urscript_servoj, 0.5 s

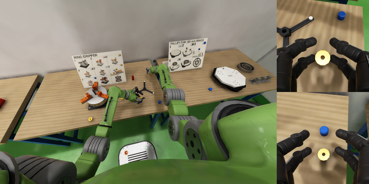R joints 14 25 42 16 42 -44 62, 797 -291 71, 76 14 -63, 17 -98 0, 45, tips 18 -31 146, 18 31 146, -18 31 146, -18 -30 146. L joints -20 -19 63 55 69 -91 53, 481 -120 78, 10 -73 -67, -99 -14 0, 22, tips 18 19 146, 18 -19 147, -18 -20 147, -18 21 147. Torso joints 756. Base. Camera 103 -16 741, 55 -11 -83, -21 -98 0
servoj([0.2372, 0.4404, 0.7285, 0.2714, 0.7279, -0.7753, 1.0751]) # right
rq_move(163) # right
set_thumb([0.018, -0.031, 0.146]) # right
set_index([0.018, 0.031, 0.146]) # right
set_middle([-0.018, 0.031, 0.146]) # right
set_ring([-0.018, -0.030, 0.146]) # right
servoj([-0.3409, -0.3280, 1.0918, 0.9633, 1.2128, -1.5893, 0.9172]) # left
rq_move(211) # left
set_thumb([0.018, 0.019, 0.146]) # left
set_index([0.018, -0.019, 0.147]) # left
set_middle([-0.018, -0.020, 0.147]) # left
set_ring([-0.018, 0.021, 0.147]) # left
set_torso([0.756])
set_base([0.000, 0.000, 0.0000])

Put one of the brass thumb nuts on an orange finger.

servoj([0.2372, 0.4383, 0.7309, 0.2721, 0.7273, -0.7759, 1.0760]) # right
set_ring([-0.018, -0.031, 0.146]) # right
servoj([-0.1619, -0.3041, 1.1479, 0.9639, 1.1176, -1.5429, 1.0681]) # left
set_middle([-0.018, -0.011, 0.144]) # left
set_ring([-0.018, 0.010, 0.144]) # left
set_base([0.000, 0.000, -0.0002])
